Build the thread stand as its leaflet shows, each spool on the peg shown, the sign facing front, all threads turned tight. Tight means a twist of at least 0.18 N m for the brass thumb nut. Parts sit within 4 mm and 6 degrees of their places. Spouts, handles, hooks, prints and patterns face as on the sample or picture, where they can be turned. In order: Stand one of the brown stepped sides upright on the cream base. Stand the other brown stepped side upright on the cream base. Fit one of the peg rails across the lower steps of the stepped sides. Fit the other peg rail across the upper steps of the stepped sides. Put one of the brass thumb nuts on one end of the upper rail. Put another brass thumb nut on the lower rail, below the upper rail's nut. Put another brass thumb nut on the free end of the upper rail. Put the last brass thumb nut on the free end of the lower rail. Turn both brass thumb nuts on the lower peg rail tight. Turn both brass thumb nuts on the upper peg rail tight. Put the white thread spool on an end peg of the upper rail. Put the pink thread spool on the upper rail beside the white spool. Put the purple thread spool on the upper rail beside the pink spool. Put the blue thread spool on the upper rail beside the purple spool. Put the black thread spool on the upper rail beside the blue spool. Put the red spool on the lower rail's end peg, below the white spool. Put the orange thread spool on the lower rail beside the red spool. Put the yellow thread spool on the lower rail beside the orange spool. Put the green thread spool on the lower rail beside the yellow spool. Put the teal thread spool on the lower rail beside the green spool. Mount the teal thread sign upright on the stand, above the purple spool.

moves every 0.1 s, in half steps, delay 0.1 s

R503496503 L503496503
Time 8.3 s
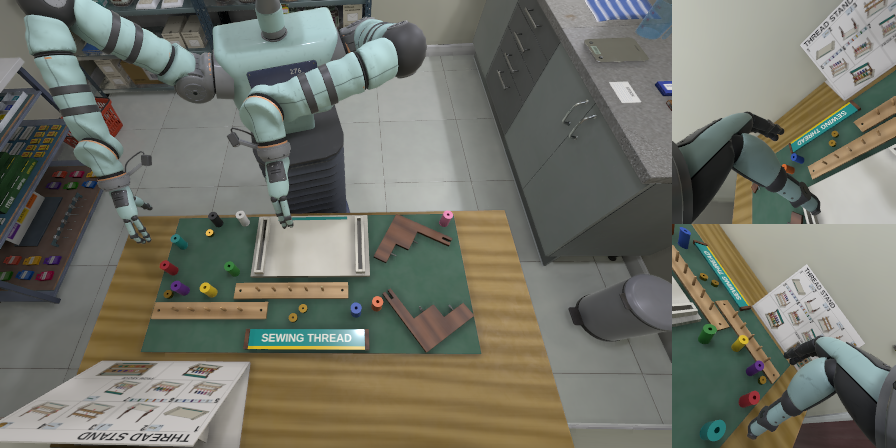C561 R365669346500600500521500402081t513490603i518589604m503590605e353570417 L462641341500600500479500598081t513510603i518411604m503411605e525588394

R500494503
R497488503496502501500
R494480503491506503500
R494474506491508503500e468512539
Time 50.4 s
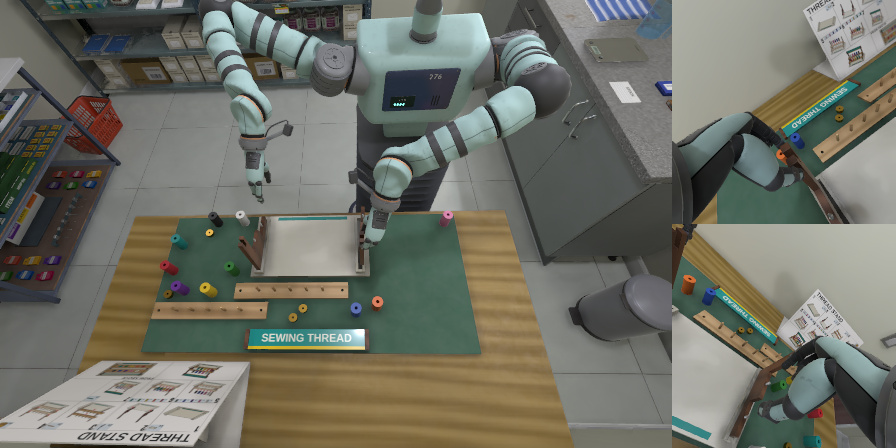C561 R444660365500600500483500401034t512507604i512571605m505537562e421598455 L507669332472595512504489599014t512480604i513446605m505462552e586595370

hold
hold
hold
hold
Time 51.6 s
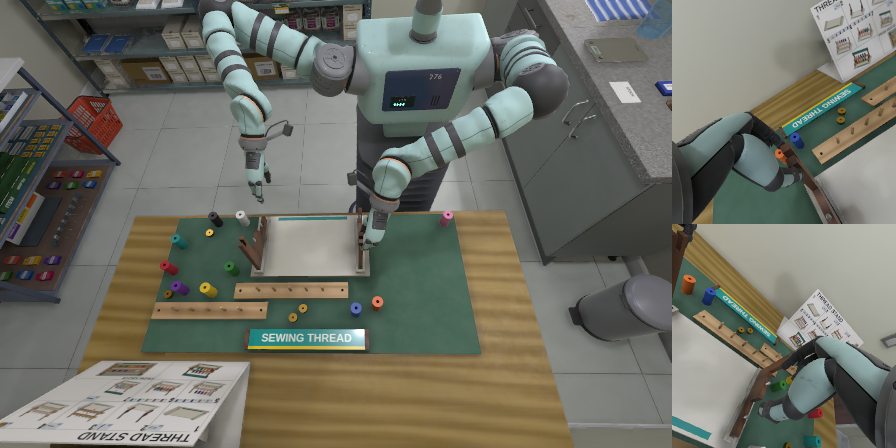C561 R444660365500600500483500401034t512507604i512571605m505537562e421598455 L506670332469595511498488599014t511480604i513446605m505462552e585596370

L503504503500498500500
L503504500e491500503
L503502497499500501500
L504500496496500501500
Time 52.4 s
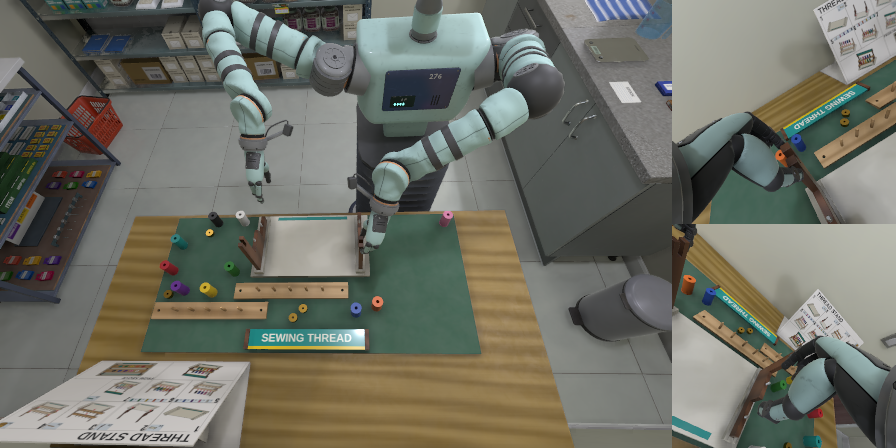C561 R444660365500600500483500401034t512507604i512571605m505537562e421598455 L506673331468595506497493600014t511480604i513446605m505462552e584596370

L505504509494500500500t506466486
L504504510494500500500
L503504509494500500500
L503504509496500501500
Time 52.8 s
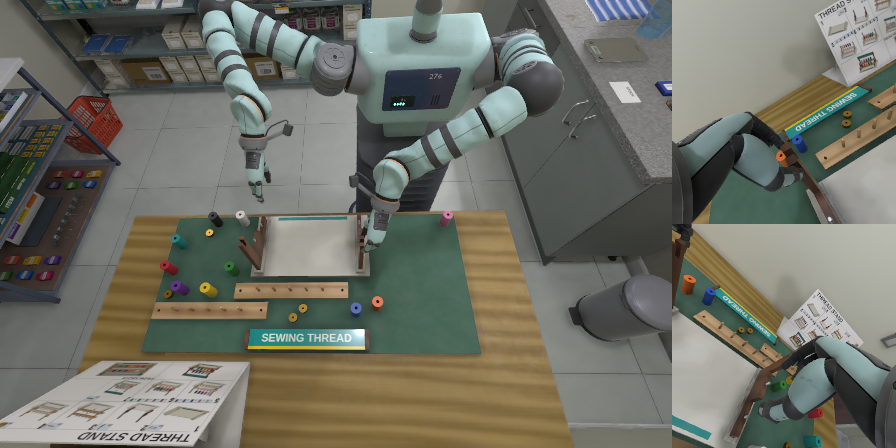C561 R444660365500600500483500401034t512507604i512571605m505537562e421598455 L507674332468595502497497600014t512480604i513446605m505462552e583595371

L503506509496500501500
L503506509
hold
hold
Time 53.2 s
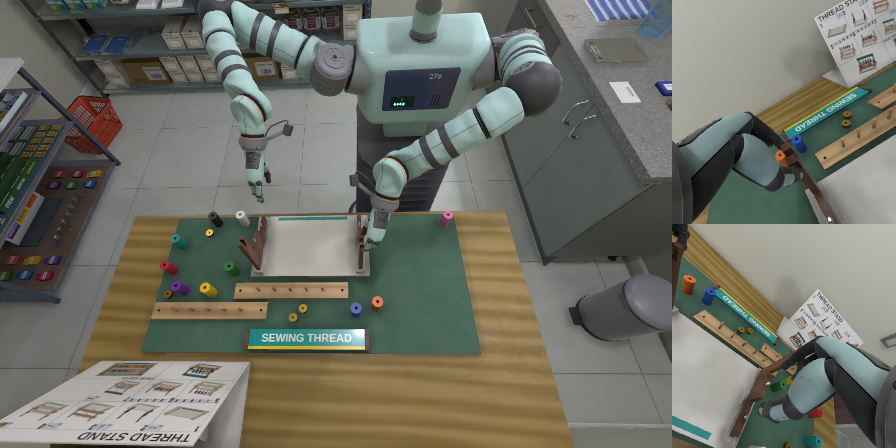C561 R444660365500600500483500401034t512507604i512571605m505537562e421598455 L507676333467594499498500600014t512480604i513445605m505462552e583595371

L501496501
hold
hold
hold
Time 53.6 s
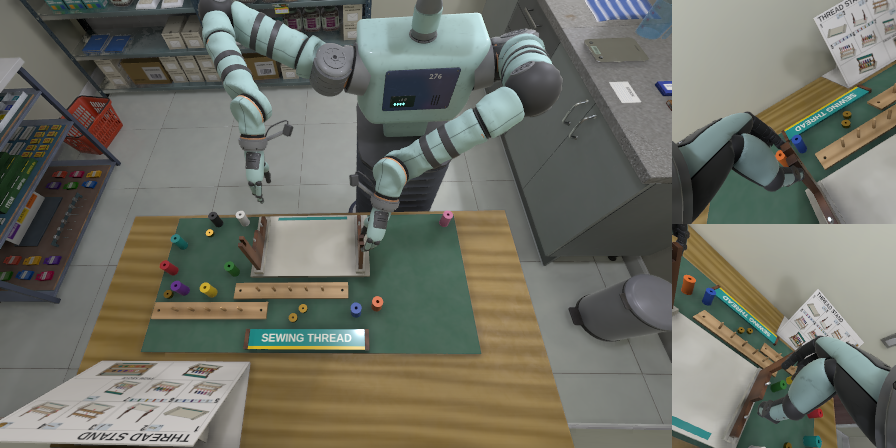C561 R444660365500600500483500401034t512507604i512571605m505537562e421598455 L507676333467595499498500600014t512480604i513446605m505462552e583595371

hold
L503500503t502481495i503518494
L503500503497502500500t500499500i500501500
Lt500501500i500499500
L501498504500498500500t500502500i500499500
Lt500502500i500499500
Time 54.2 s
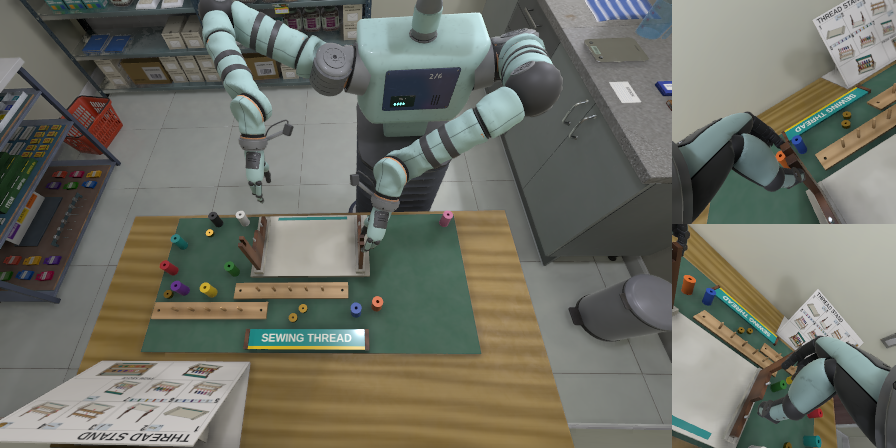C561 R444660365500600500483500401034t512507604i512571605m505537562e421598455 L507676333467595499498501600017t512482605i512443606m505462552e583595371

L501498501t500502500i500498500
Lt500507499i500491499m500501504
Lt500510500i500487500m500502506
Li500488500m500501507
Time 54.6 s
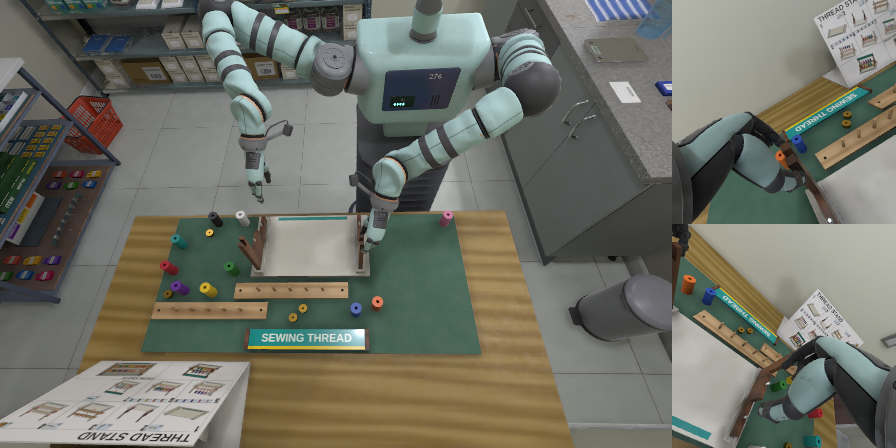C561 R443660365500600500483500401034t512507604i512571605m505537562e421598455 L507676333467595499498501600024t512487604i512438605m505463554e582595371

L503492503t500505500m500500505
L503478503t501501500m500499504
L503462503
L503448503m500500502
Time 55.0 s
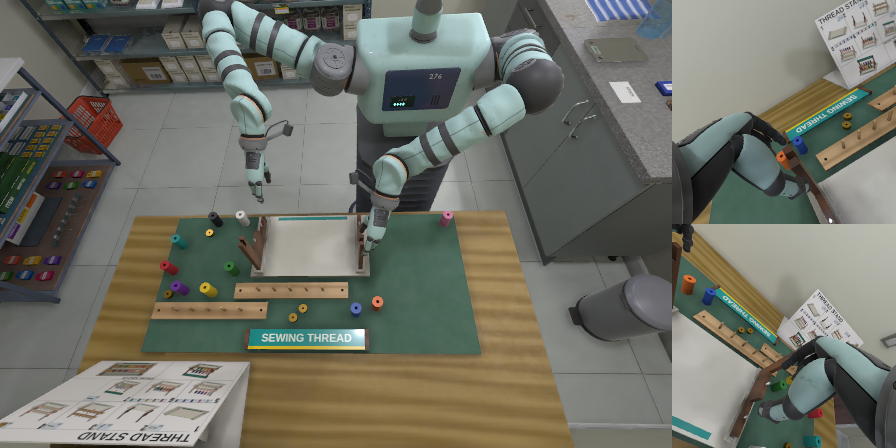C561 R444660365500600500483500401034t512507604i512571605m505537562e421598455 L507673333467595499498501600034t512493604i512429606m505463561e583594371

L501442501
L501452501
L503466503
L503480503
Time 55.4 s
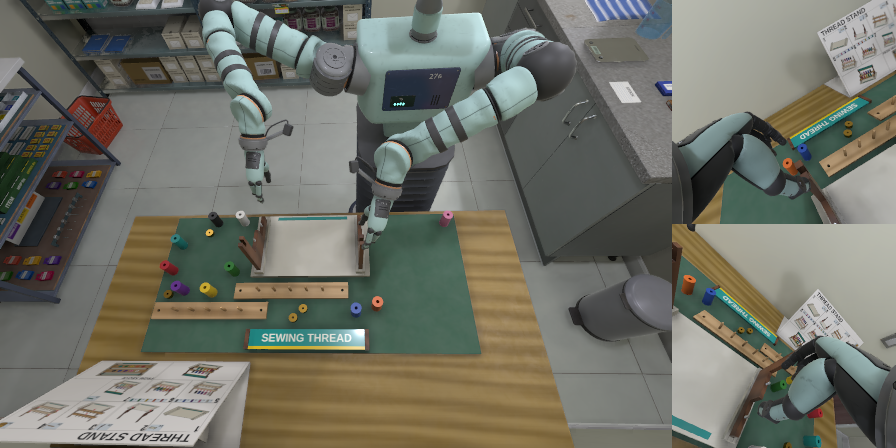C561 R444660365500600500483500401034t512507604i512571605m505537562e421598455 L507663333467595499497501600034t513493604i512429606m505463562e585588373

L501492501
hold
hold
B500499500
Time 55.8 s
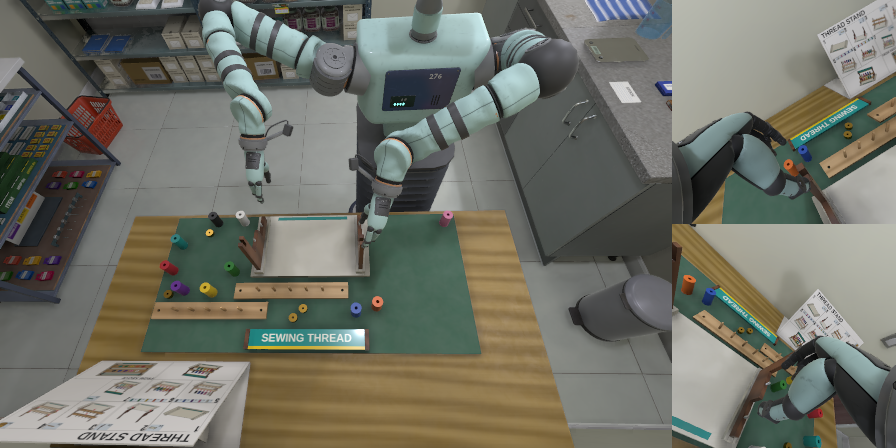C561 R444660365500600500483500401034t512507604i512571605m505537562e421598455 L507662333467595499497501600034t513493604i512429606m505464562e585587374

B499494500
B497485499
B495474499
B494464499
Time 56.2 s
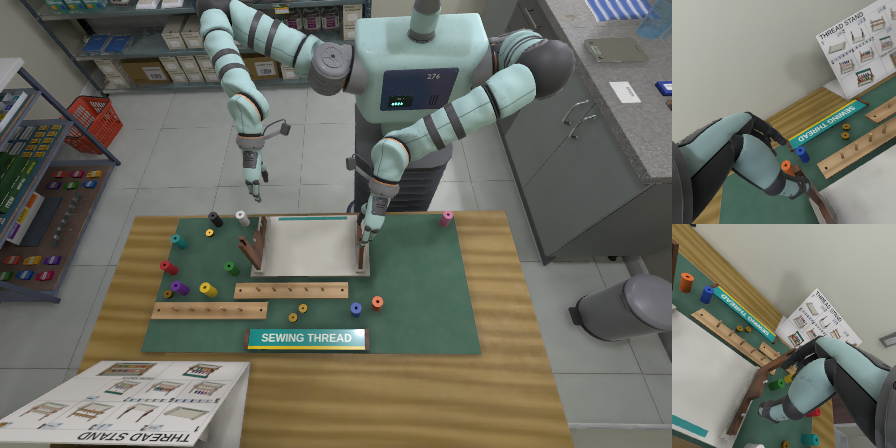C561 R441660365500600500483500401034t512507604i512571605m505537562e418598455 L504661334467594499498500600034t513493604i512429606m505464562e582587374

B493456498
B491449498
B490443498
B490440498
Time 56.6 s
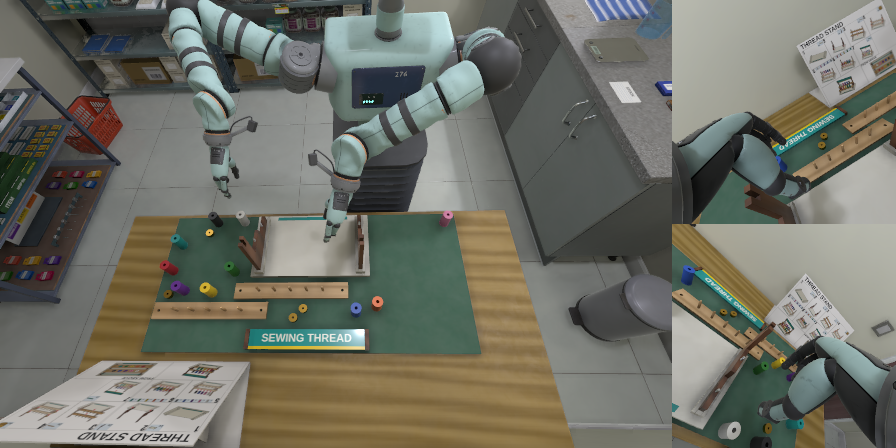C561 R418660370500600500483500402034t512507604i512571605m505537562e399598459 L481662338467595499498501600034t513493604i512429606m505464562e563587377

B490439498
B489440498
B489442497
B491445498
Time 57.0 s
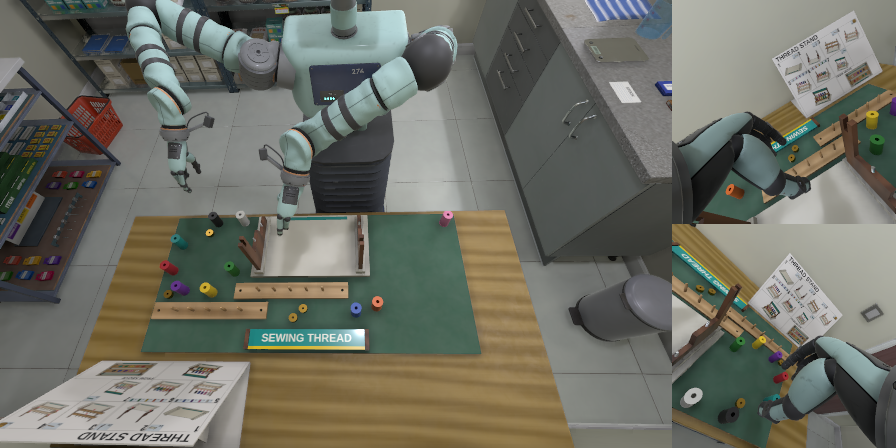C561 R390660375500600500482500402034t512507604i512571605m505537562e372598465 L453662343468595499499501600034t513493604i512429606m505464562e536587382

B492451498
B493458498
B494466499
B496476499
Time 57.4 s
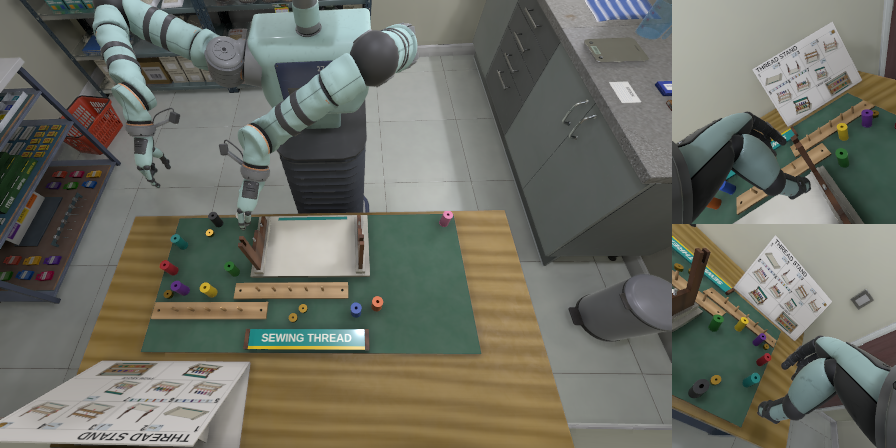C561 R368660380500600500481500402034t512507604i512571605m505537562e350598469 L431662347468595499499501600034t513493604i512429606m505464562e514587385

B497487499
hold
hold
hold
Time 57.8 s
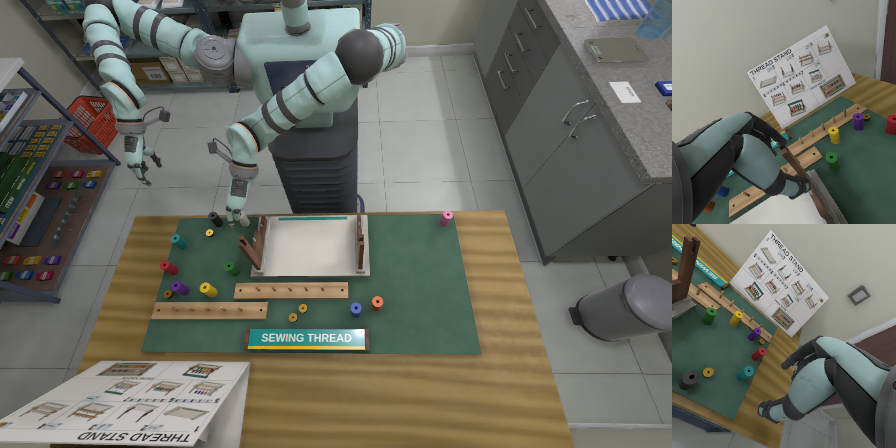C561 R364660381500600500481500402034t512507604i512571605m505537562e343598471 L426662348467595499500501600034t513493604i512429606m505464562e507587387

hold
hold
hold
hold
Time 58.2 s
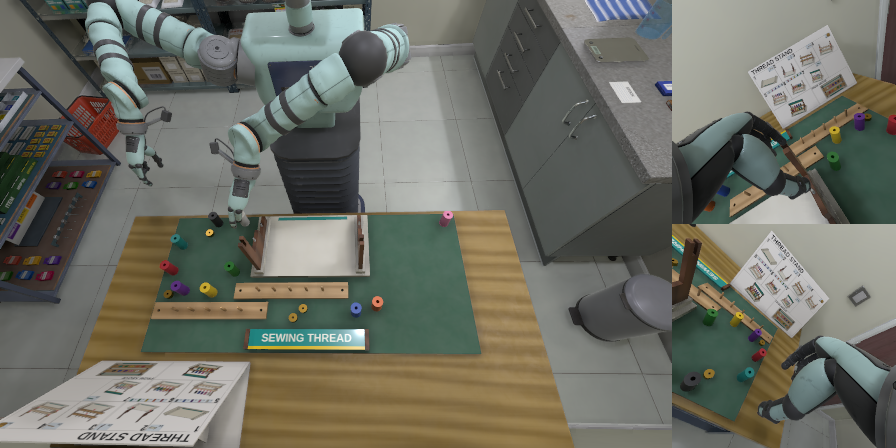C561 R364660381500600500481500402034t512507604i512571605m505537562e343598471 L427662348467595499500501600034t513493604i512429606m505464562e506587387

hold
hold
hold
hold
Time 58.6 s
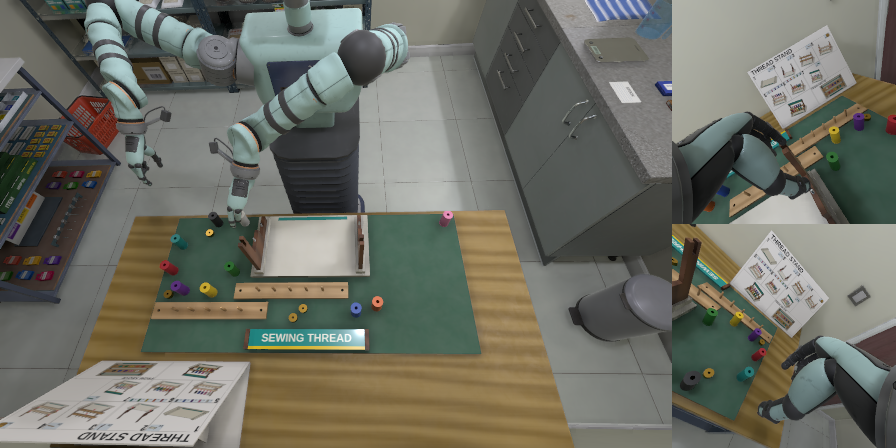C561 R364660381500600500481500402034t512507604i512571605m505537562e343598471 L427662348467595499500501600034t513493604i512429606m505464562e506587387

Lt500503500i501496500m500500507
Lt500509500i503490500m499492524
Lt500515500i504487500m498469540
Lt500515499i504489499m499449535
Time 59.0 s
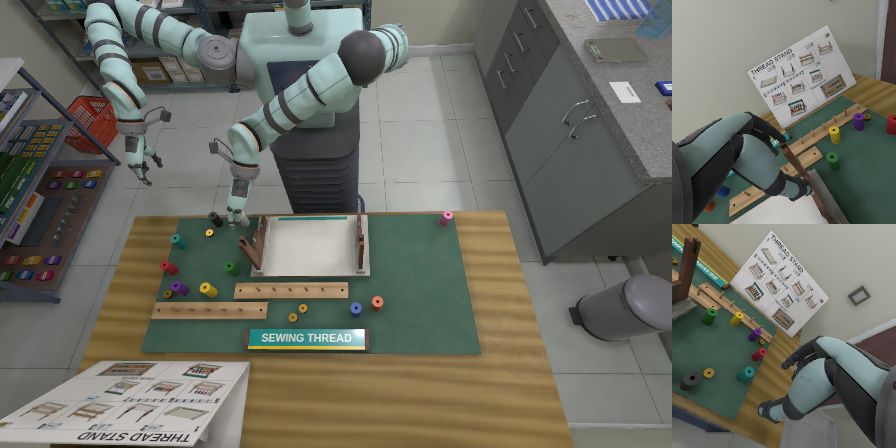C561 R364660381500600500481500402034t512507604i512571605m505537562e343598471 L426662348467595499500501600043t513498605i514422606m504462578e506587387

Li503492498m499460520
Lm500475503
Lm500489499
hold
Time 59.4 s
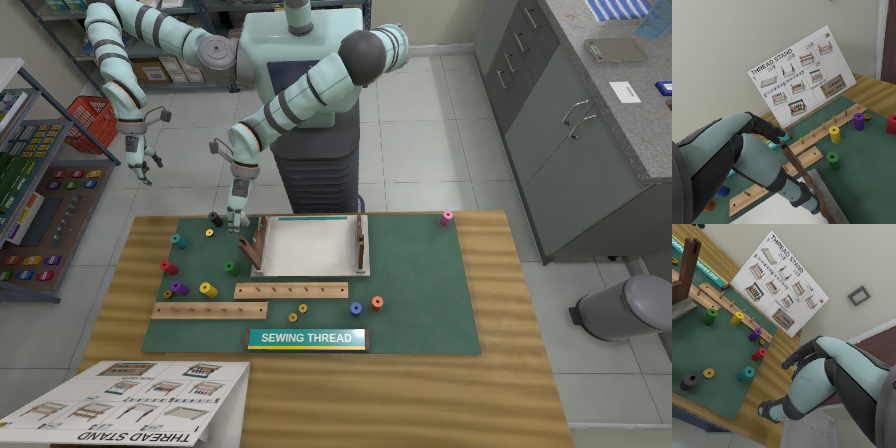C561 R364660381500600500481500402034t512507604i512571605m505537562e343598471 L427662348467595499500501600081t513510603i517415606m503416606e506587387

L506496500t500496501i500502500m500505500
L517494495500500497500t500491501i500508500m500512500
L531500484500500492500t500486501i500509500m500512500
L547518474500500489500t500487500m500506500
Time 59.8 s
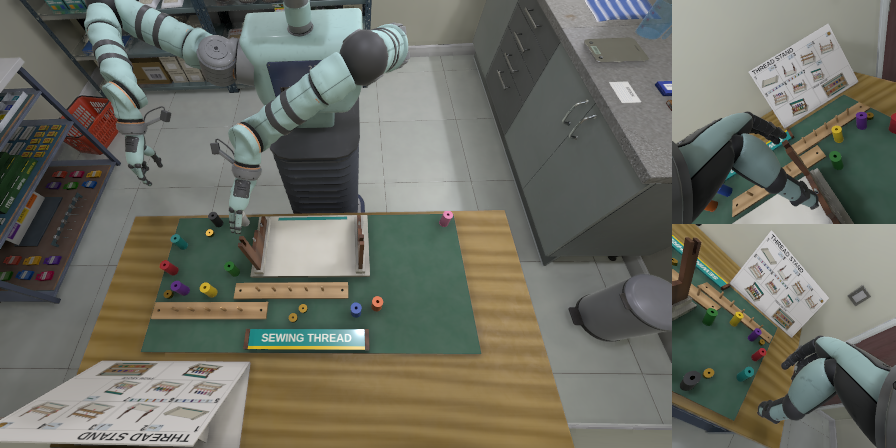C561 R364660381500600500481500402034t512507604i512571605m505537562e343598471 L429661346469595499500501600071t513504605i517421607m503420605e507587387

L555538467500500486500t500496500i501505499m500505500
L557552462499500484500t500496500i500502499m500504500
L555560456499500484500t500499500i500498500m500499500
L546566453500500483500t500491500i500501500m500501500
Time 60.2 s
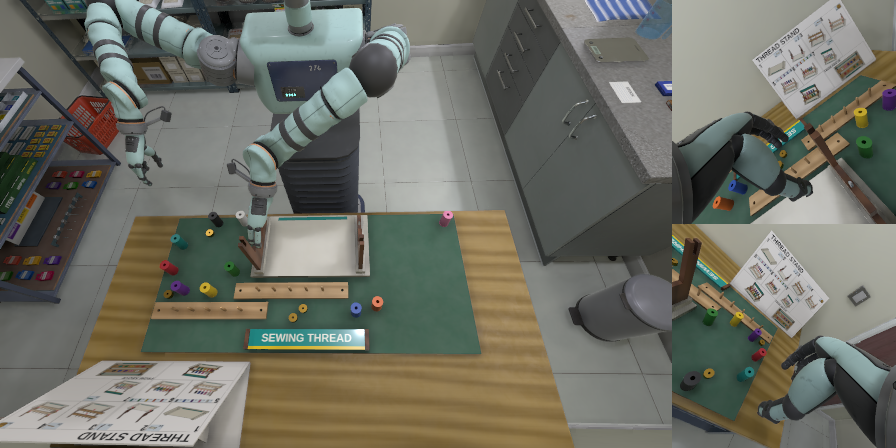C561 R364660381500600500481500402034t512507604i512571605m505537562e343598471 L441671338480598499500501600056t513495605i518427605m503427605e512591383

L538568450499500484500t499500500i500501500m500501500
L531570448499500487500t500495500i500505500m500503500
L527574450499500487500t500503500i500501500m500501500
L522576451499500487500t500502500e476576490
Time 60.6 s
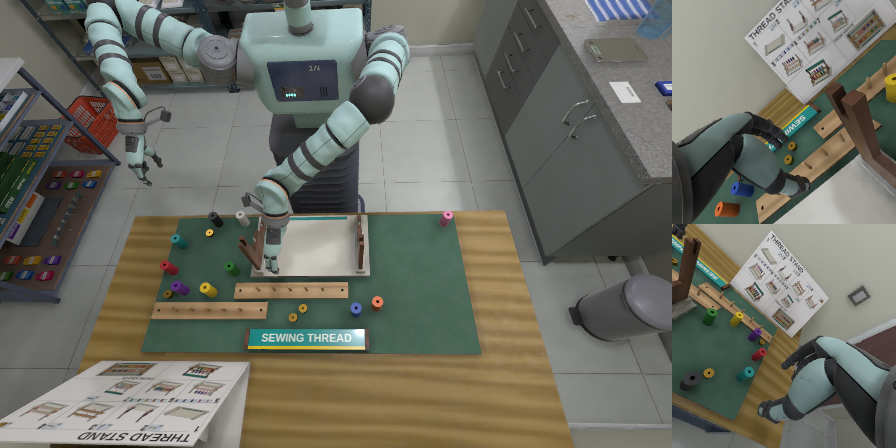C561 R364660381500600500481500402034t512507604i512571605m505537562e343598471 L449688326491600500500500600051t513491605i518428606m503428605e511604379

L518574455500500489500e475574497
L515566466499500493500
L512554478499500496500
L506540489
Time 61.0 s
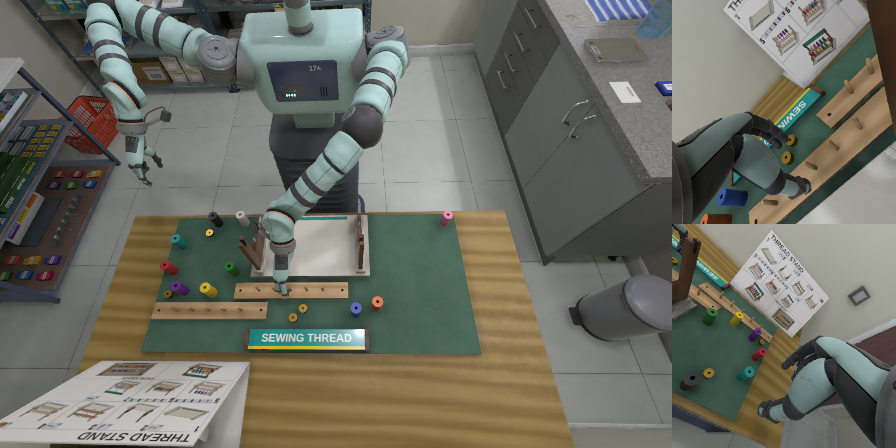C561 R364660381500600500481500402034t512507604i512571605m505537562e343598471 L453704317499600501500499600053t512494605i518428606m503427605e507620377

L503526497499500499500
hold
hold
hold
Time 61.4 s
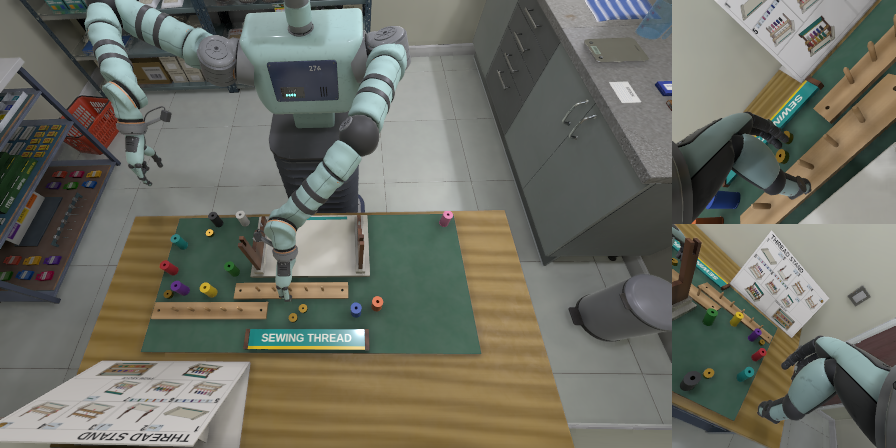C561 R364660381500600500481500402034t512507604i512571605m505537562e343598471 L453709316500600500500500600053t512494605i518428606m503427605e505627377

L501498501
hold
hold
L501514504
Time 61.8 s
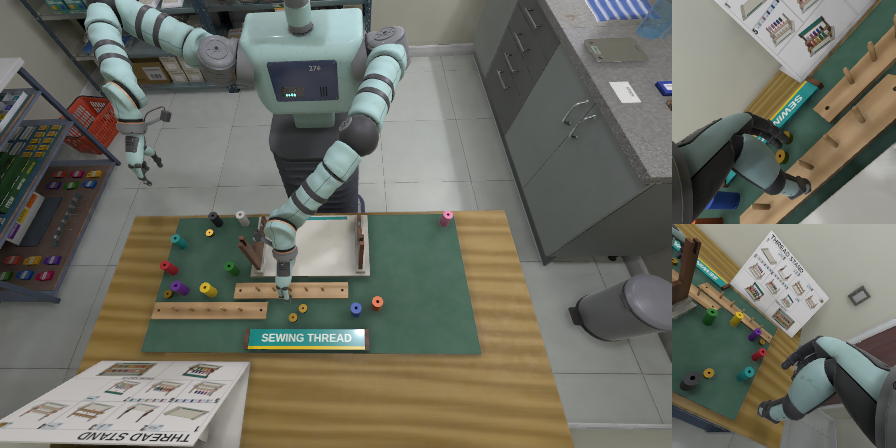C561 R364660381500600500481500402034t512507604i512571605m505537562e343598471 L453709316500600500500500600053t512494605i518428606m503427605e505627377

L501532504499502501500
L501540501e498546504
L500540503e496550507
L503536503
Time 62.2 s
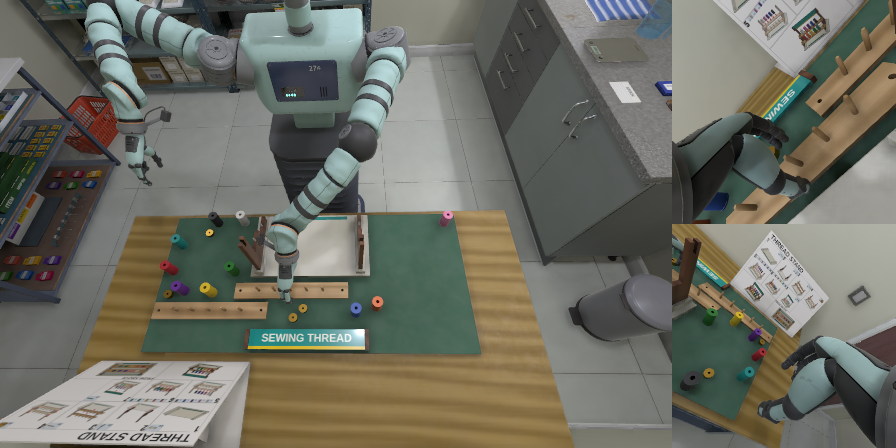C561 R364660381500600500481500402034t512507604i512571605m505537562e343598471 L453717316500600500501500600053t512494605i518428606m503427605e505633378

L503526503
L501514504
hold
hold
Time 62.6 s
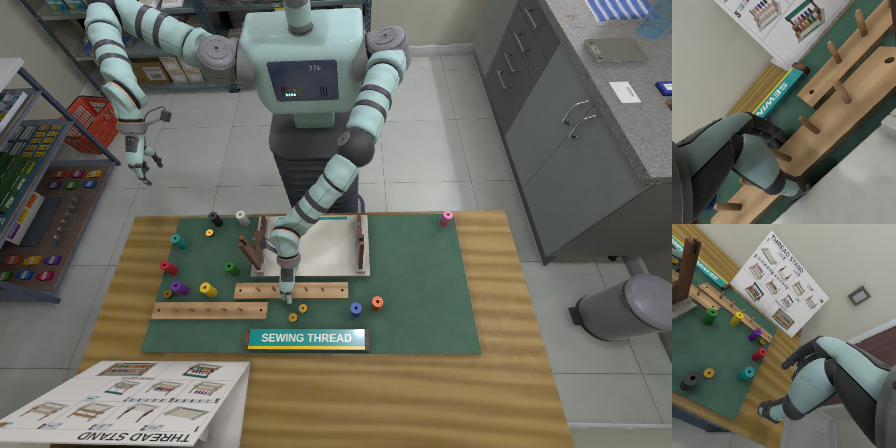C561 R364660381500600500481500402034t512507604i512571605m505537562e343597471 L453722316500600500501500600053t512493605i518428606m503428605e504639379

hold
Lt500498500i500502500m500503500
Lt500496500i500504500m500505500
hold
Li500505500m500505500
Lt500496500m500505500
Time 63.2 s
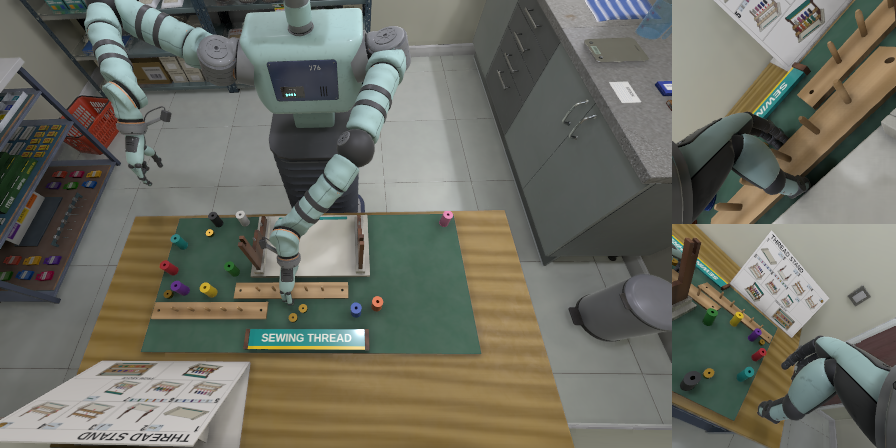C561 R364660381500600500481500402034t512507604i512571605m505537562e343597471 L453722316500600500501500600049t512492605i518431606m503430605e504639379

Li500505500m500505500
Lt500501500i500499500m500505500
L503498503t501493499i500504499m500502499
Lt501485498i500509499m500504499
L503498503t501478497i500513498m500506499
hold
Lt501478496i500515497m500509498
hold
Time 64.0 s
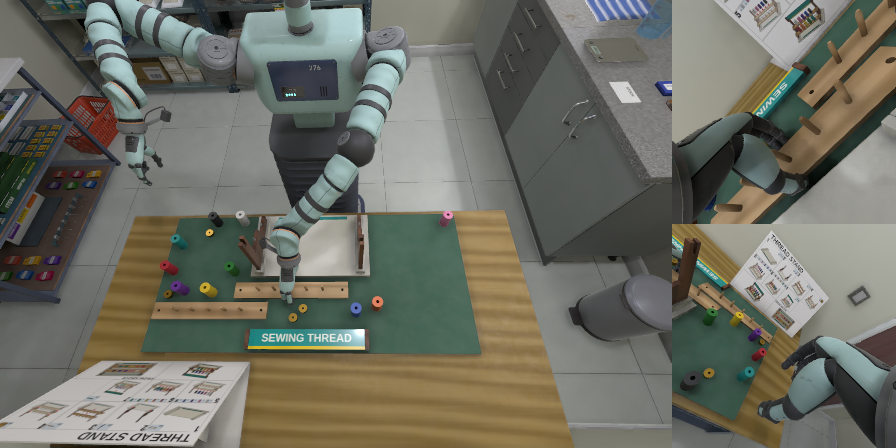C561 R364660381500600500481500402034t512507604i512571605m505537562e343597471 L453722316500600500501500600044t513489605i518433605m503433605e504639379

hold
L503484503
L503466503
L501450501
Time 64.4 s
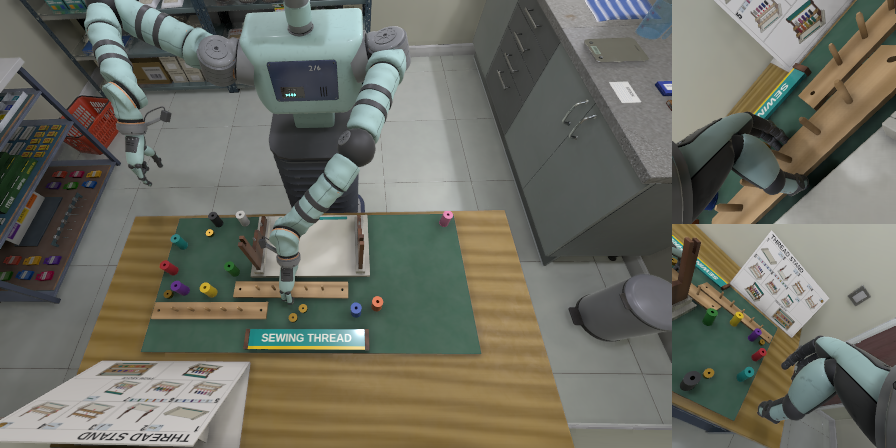C561 R364660381500600500481500402034t512507604i512571605m505537562e343597471 L453720316500600500501500600043t512489605i518434605m503433605e504638379

L501438501
L503426503
L503414503e510436493
L503402503
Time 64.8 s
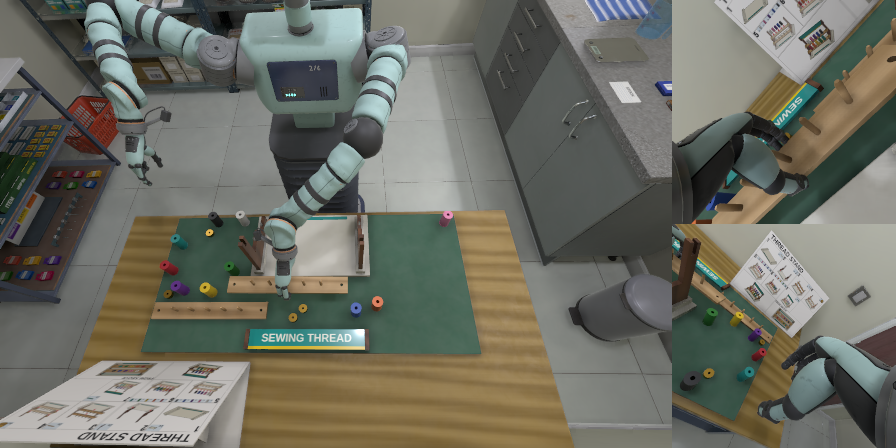C561 R364660381500600500481500402034t512507604i512571605m505537562e343597471 L453706316499600500501500600043t512490605i518434605m503434605e507628377

L503394503
L503390503
L503388503
L503388503e507438510
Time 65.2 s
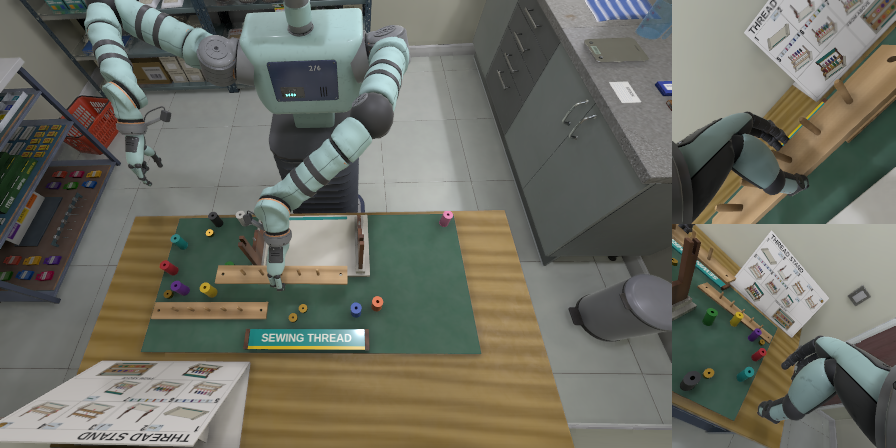C561 R364660381500600500481500402034t512507604i512571605m505537562e343597471 L453683316499600499501501600043t512490605i518434605m503434605e512612377

L503390506
L508396520
L513408540
L523446567
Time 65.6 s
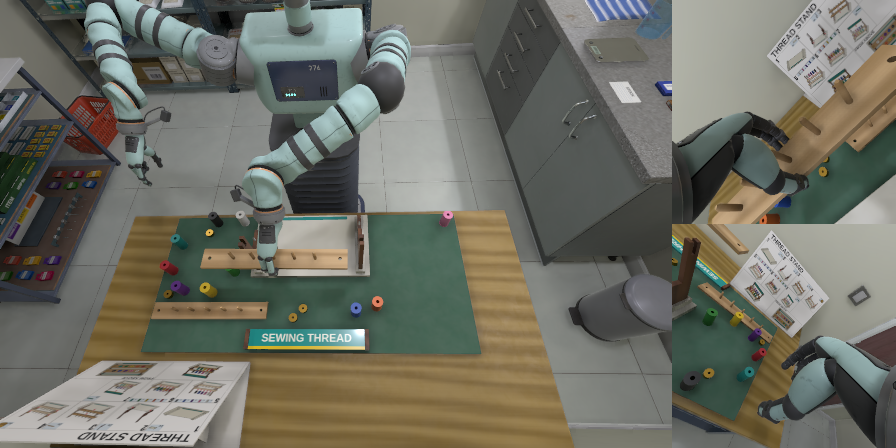C561 R364660381500600500481500402034t512507604i512571605m505537562e343597471 L454661319499600499501501600043t512490605i518434605m503434605e516598380

L529486591
L532514600e528452523
L532530600
L529538600
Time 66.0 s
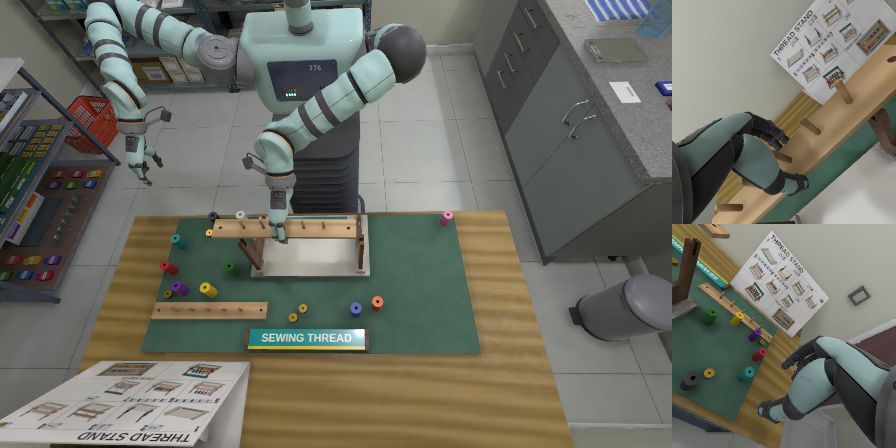C561 R364660381500600500481500402034t512507604i512571605m505537562e343597471 L459659338499600499501501600043t512490605i518434605m503434605e524585385

L529542597501498499500
L529554588
L525568578
L517580558
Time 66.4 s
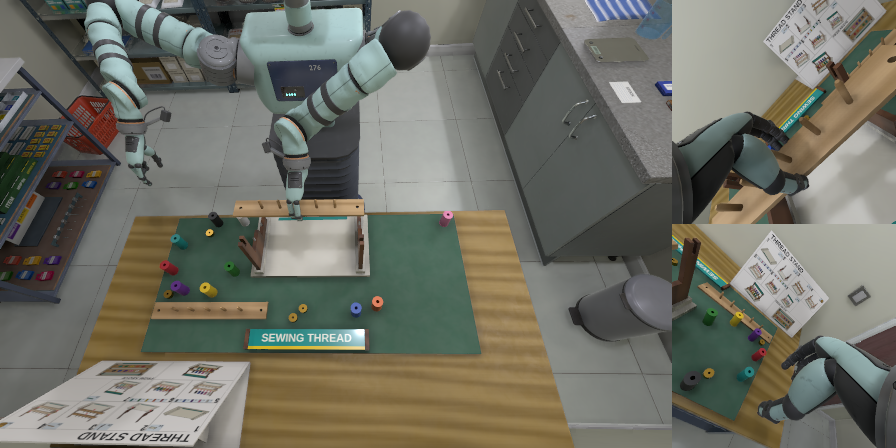C561 R364660381500600500481500402034t512507604i512571605m505537562e343597471 L465670358499600499500501600043t512490605i518434605m503434605e525580388

L512586538
L508582520
L503574509t503478496i499514498
L501560504
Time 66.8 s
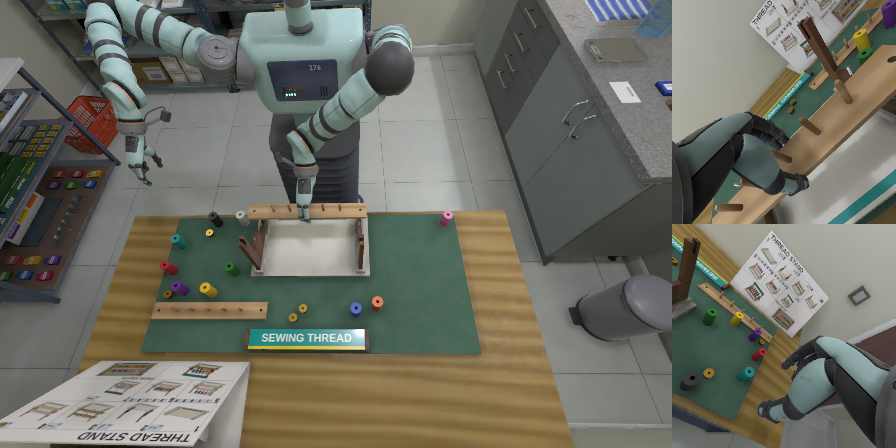C561 R364660381500600500481500402034t512507604i512571605m505537562e343597471 L467689365500600499500501600043t512490605i518434605m503434605e519590382

L503546503
L503532503
L503520503
L503508503
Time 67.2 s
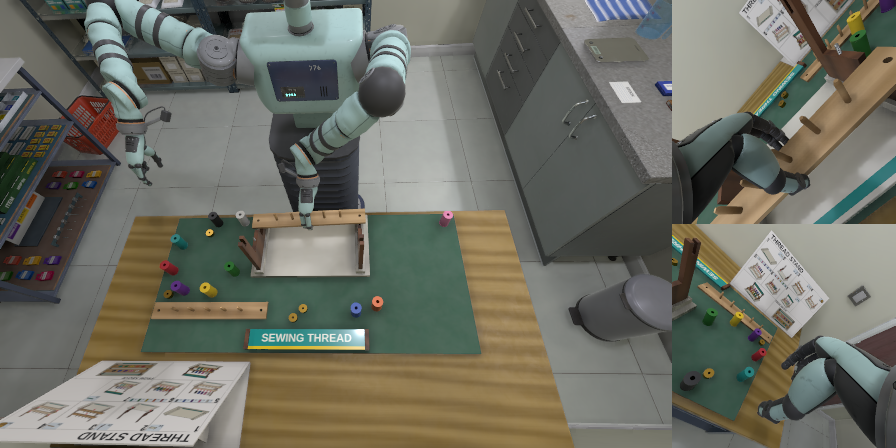C561 R364660381500600500481500402034t512507604i512571605m505537562e343597471 L467699365500600500500500600043t514490605i518434605m503434605e516600379

hold
Lt500478496
hold
hold
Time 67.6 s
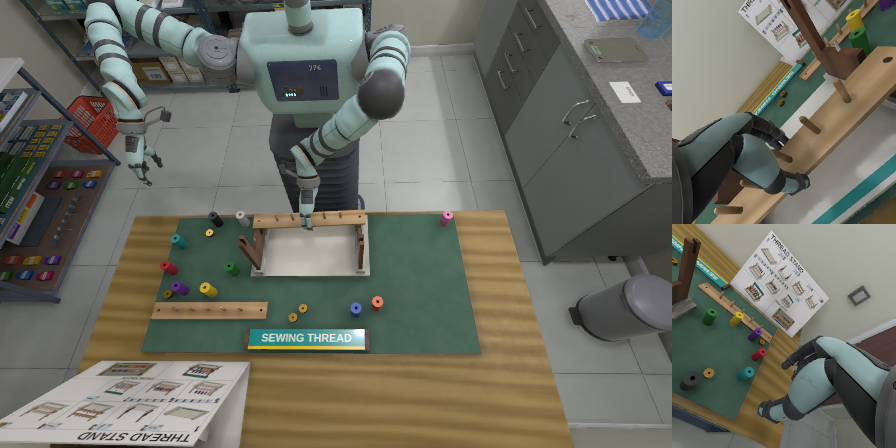C561 R364660381500600500481500402034t512507604i512571605m505537562e343597471 L467700365500600500500500600043t514490605i518434605m503434605e516601379

L501498501500502500500
L500500500501504501500
L501502499501504501500
L503504500501504501500
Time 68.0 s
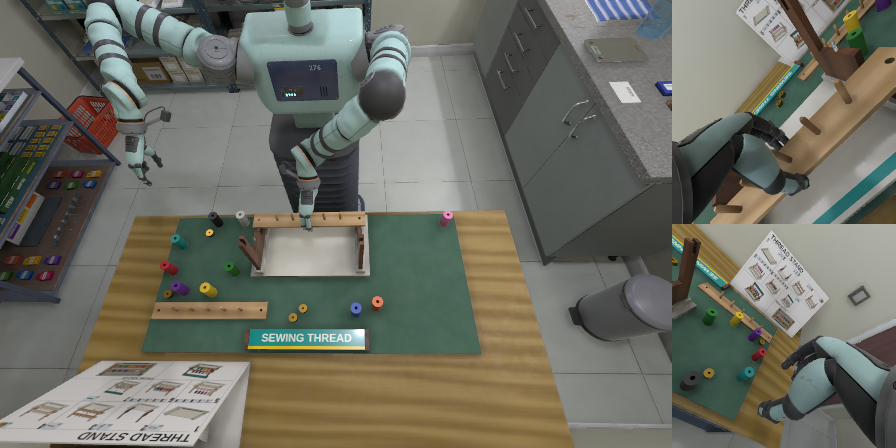C561 R364660381500600500481500402034t512507604i512571605m505537562e343597471 L467701365499600500502500600043t513490605i518434605m503434605e516601378

L501502501
L501500501
L501500501
hold
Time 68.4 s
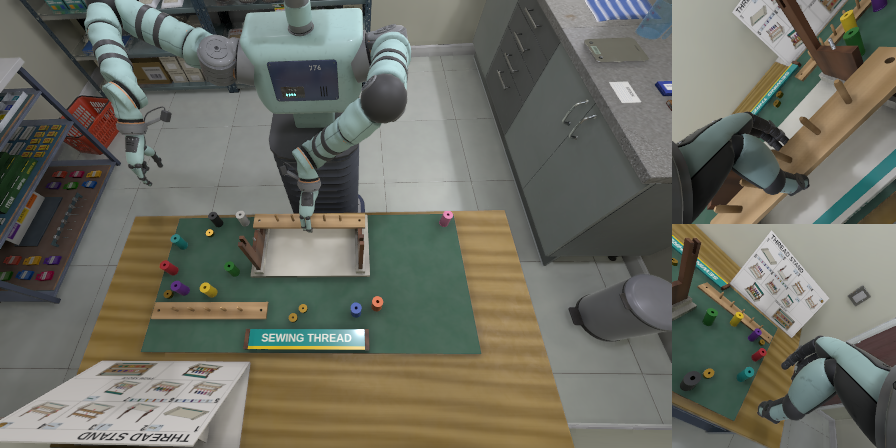C561 R364660381500600500481500402034t512507604i512571605m505537562e343597471 L467702365499600501504499600043t513490605i518434605m503434605e517603378

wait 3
L503496503
L503498503497498500500
hold
L501500501
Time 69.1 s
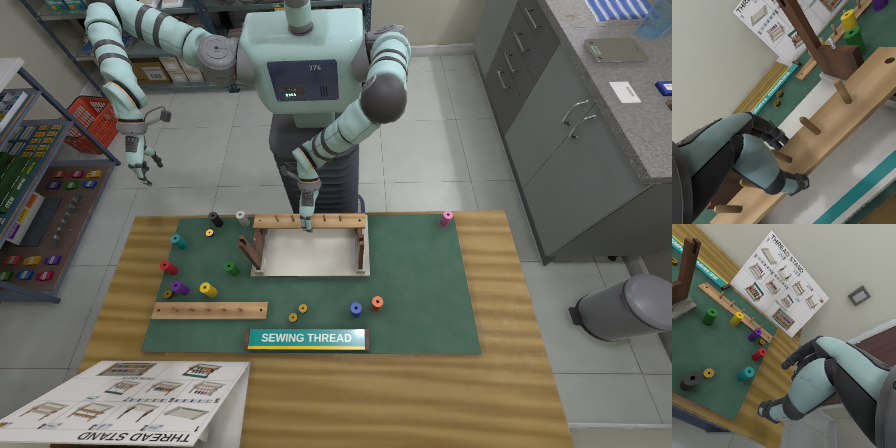C561 R364660381500600500481500402034t512507604i512571605m505537562e343597471 L467702365499600500503500600043t513490605i518434605m503434605e517603378

L501504501
L503504503
L503504503
L503506503
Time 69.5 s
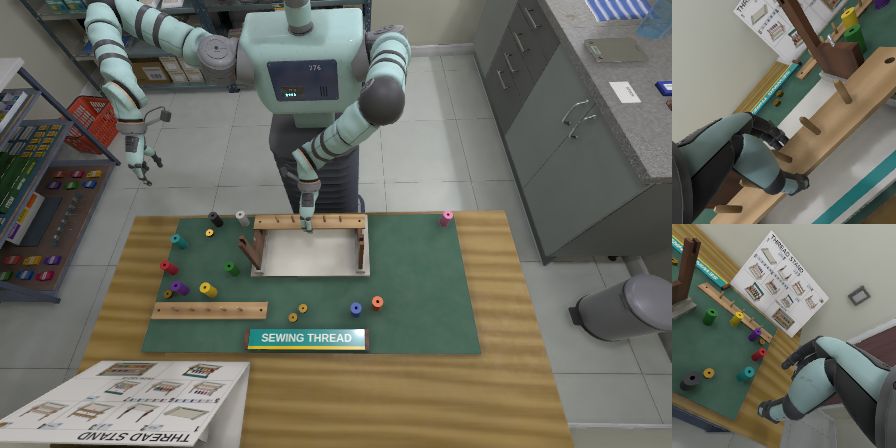C561 R364660381500600500481500402034t512507604i512571605m505537562e343597471 L467703364499600500503500600043t513490605i518434605m503434605e516604378

L501506501t500478496m501508499
L501506501
L503506503e504516496
L503506503e510520493
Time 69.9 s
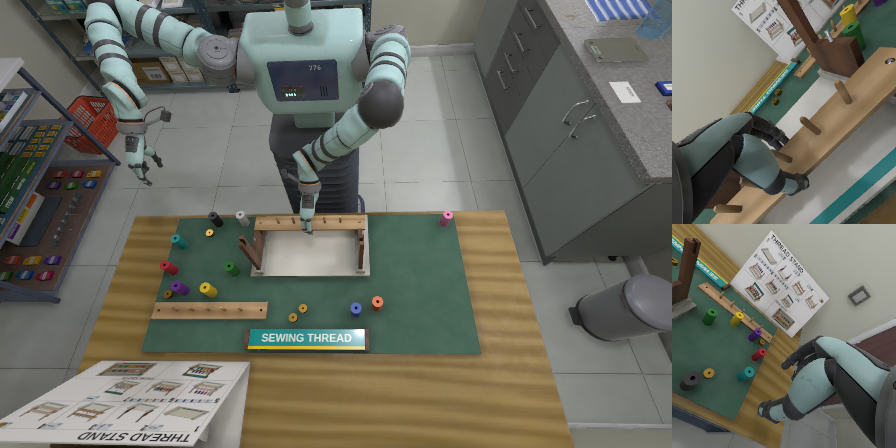C561 R364660381500600500481500402034t512507604i512571605m505537562e343597471 L467705364499600500503500600043t513490605i518434605m504434605e516606377

L501508501e513522493
L501504501e511518495
Le501508499
hold
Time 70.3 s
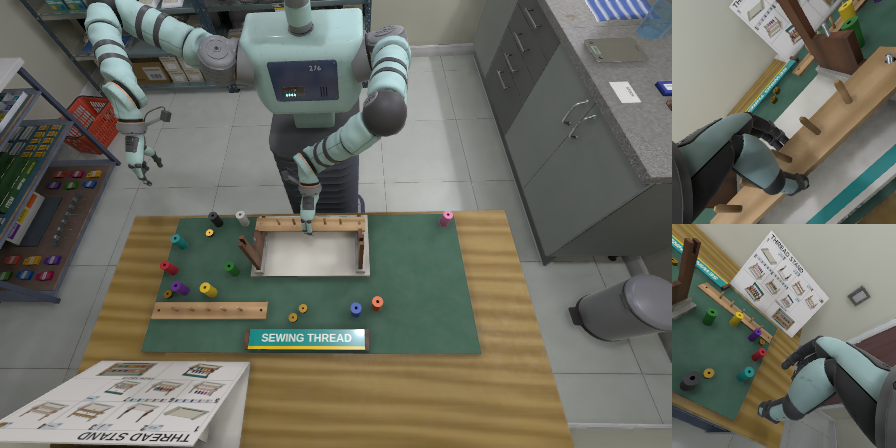C561 R364660381500600500481500402034t512507604i512571605m505537562e343598471 L467707365499600500503500600043t513490605i518434605m504434605e518610376

hold
L501500501500502500500t500489499i500507499m500504499
L501498501t501500500i500501500m500501500
Lt500501500i500499500m500499500
